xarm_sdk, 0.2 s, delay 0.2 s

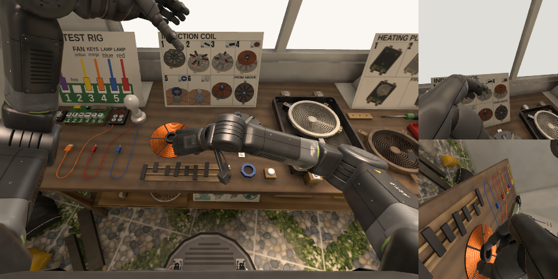R 406 71 86, 50 7 -86, -14 99 0, 10, tips 15 29 125, 15 64 126, 7 44 74, -10 40 66, -21 39 60. L 492 60 421, 9 -73 -68, -99 1 -14, 96, tips 15 12 123, 21 -106 124, 4 -106 125, -13 -107 122, -28 -104 102. Base. Head 0 52. Camera 83 1 585, 59 0 -81, 0 -100 0
right.set_servo_cartesian([406.2, 71.3, 86.5, -179.8, 30.6, -172.0])
right.set_gripper_position(85)
right.move_thumb(14.6, 29.4, 124.8)
right.move_index(15.2, 64.0, 125.7)
right.move_middle(6.6, 44.0, 74.0)
right.move_ring(-9.9, 40.0, 66.3)
right.move_little(-21.5, 38.8, 59.6)
left.set_servo_cartesian([491.5, 60.2, 421.5, -168.2, -46.2, -99.0])
left.set_gripper_position(850)
left.move_thumb(15.0, 12.0, 123.1)
left.move_index(21.1, -105.6, 124.2)
left.move_middle(4.0, -106.2, 125.3)
left.move_ring(-12.6, -106.9, 121.5)
left.move_little(-28.1, -104.4, 102.2)
base.move(0.0, 0.0, 0.0)
head.move(0.0, 51.9)

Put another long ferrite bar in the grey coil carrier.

right.set_servo_cartesian([359.5, 113.7, 58.7, -180.0, 30.4, -184.0])
right.set_gripper_position(83)
right.move_thumb(14.5, 29.5, 124.8)
right.move_index(14.9, 64.4, 125.9)
right.move_ring(-9.9, 40.0, 66.4)
right.move_little(-21.3, 39.4, 59.0)
left.set_servo_cartesian([491.4, 60.9, 421.6, -168.1, -46.2, -99.1])
base.move(-0.1, 0.2, 0.0)
